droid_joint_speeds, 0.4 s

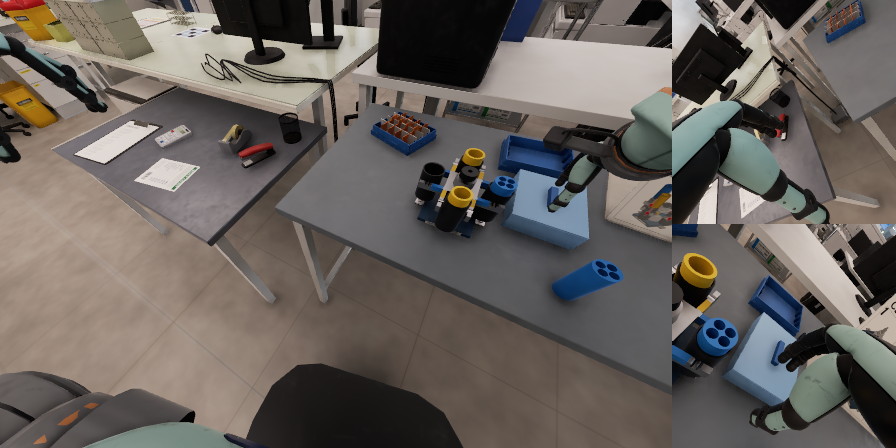R joints 110 80 -84 123 -142 103 -118, 512 -245 161, 1 0 -100, 90 -44 1, 53, tips 13 7 104, 18 72 105, 4 73 105. L joints -26 95 91 120 150 -125 78, 319 388 324, 0 0 -100, -100 0 0, 81, tips 13 10 103, 18 -89 104, 3 -90 105. Torso joints 182. Base. Camera 177 23 440, 56 20 -80, 26 -96 -5

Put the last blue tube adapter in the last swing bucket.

[0.20, 0.05, -0.23, 0.10, -0.21, 0.90, 0.57, 0.33, 0.000, 0.000, 0.000, 0.000, 0.000, 0.000, 0.000, 0.000, 0.000, 0.00, 0.00, 0.00, 0.00, 0.00, 0.00, 0.00, 0.00, 0.000, 0.000, 0.000, 0.000, 0.000, 0.000, 0.000, 0.000, 0.000, 0.000, 0.000, 0.000, 0.000]
